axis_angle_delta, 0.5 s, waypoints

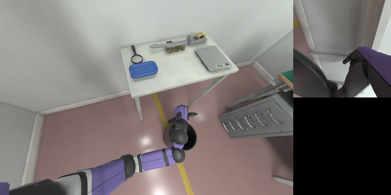R 526 184 617, 77 12 -63, -5 99 13, 47, tips 15 2 122, 15 93 121, 6 36 87, -9 31 79, -18 32 70. Base. Camera 217 59 1268, 12 42 -90, 96 -28 0

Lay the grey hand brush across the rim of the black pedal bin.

position: -0.1 3.4 -0.1; rotation: -0.54 0.64 0.55 7.3; gripper: 4.8; thumb: 0.0 -0.1 0.0; index: 0.1 -0.1 0.0; middle: 0.0 0.0 0.0; ring: 0.0 0.0 -0.1; little: 0.0 0.0 0.1
base: 0.0 0.0 0.0
